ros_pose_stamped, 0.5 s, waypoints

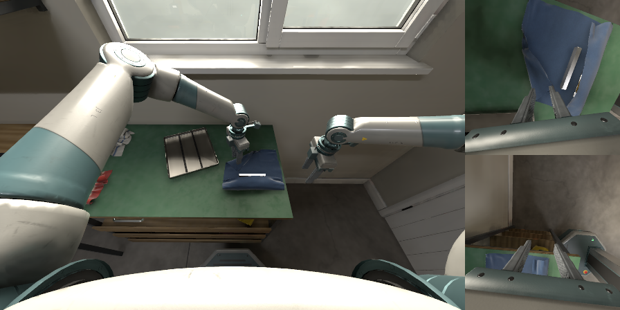R 483 -329 101, 0 0 -100, -100 6 0, 60. L 590 -22 68, -1 0 -100, -90 -44 1, 36. Base. Head 0 52. Camera 132 -2 688, 61 0 -79, 0 -100 0
right_pose: {position: {x: 0.4831, y: -0.3289, z: 0.1015}, orientation: {x: 0.685, y: -0.728, z: 0.000, w: 0.000}}
right_gripper: {position: 0.0604}
left_pose: {position: {x: 0.5900, y: -0.0219, z: 0.0681}, orientation: {x: 0.847, y: -0.531, z: -0.001, w: 0.003}}
left_gripper: {position: 0.0360}
base: {forward: 0.0000, left: 0.0000, turn_left: 0.000}
head: {pan: 0.001, tilt: 0.908}

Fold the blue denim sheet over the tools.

right_pose: {position: {x: 0.4829, y: -0.3290, z: 0.1017}, orientation: {x: 0.685, y: -0.728, z: 0.000, w: 0.000}}
left_pose: {position: {x: 0.5817, y: -0.0144, z: 0.0625}, orientation: {x: 0.855, y: -0.518, z: -0.005, w: 0.003}}
base: {forward: 0.0001, left: 0.0001, turn_left: 0.000}
head: {pan: 0.004, tilt: 0.907}
